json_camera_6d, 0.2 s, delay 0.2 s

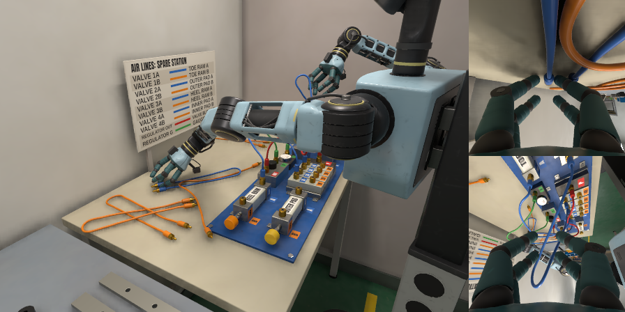R 305 -240 1046, -52 85 -3, 57 32 -76, 26, tips 18 -21 131, 19 21 131, -19 21 131, -19 -21 131. L -260 81 986, -71 70 -3, 39 37 -84, 20, tips 18 18 131, 19 -18 131, -19 -18 131, -19 18 131. Base. Camera 495, -2 -92 -40
{"right": {"position": [0.305, -0.240, 1.046], "rotation": [0.638, 0.408, 0.653, 0.568, 0.323, -0.757], "gripper": 0.026, "thumb": [0.018, -0.021, 0.131], "index": [0.019, 0.021, 0.131], "middle": [-0.019, 0.021, 0.131], "ring": [-0.019, -0.021, 0.131]}, "left": {"position": [-0.260, 0.081, 0.986], "rotation": [0.578, 0.615, 0.536, 0.393, 0.366, -0.844], "gripper": 0.020, "thumb": [0.018, 0.018, 0.131], "index": [0.019, -0.018, 0.131], "middle": [-0.019, -0.018, 0.131], "ring": [-0.019, 0.018, 0.131]}, "base": [0.000, 0.000, 0.000]}

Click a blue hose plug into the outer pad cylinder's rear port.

{"right": {"position": [0.304, -0.240, 1.046], "rotation": [0.639, 0.408, 0.653, 0.568, 0.322, -0.757], "gripper": 0.026, "thumb": [0.018, -0.021, 0.131], "index": [0.019, 0.021, 0.131], "middle": [-0.019, 0.020, 0.131], "ring": [-0.019, -0.021, 0.131]}, "left": {"position": [-0.258, 0.086, 0.985], "rotation": [0.581, 0.614, 0.534, 0.392, 0.364, -0.845], "gripper": 0.001, "thumb": [0.018, 0.013, 0.131], "index": [0.019, -0.013, 0.131], "middle": [-0.019, -0.013, 0.131], "ring": [-0.019, 0.013, 0.131]}, "base": [0.000, 0.000, 0.000]}
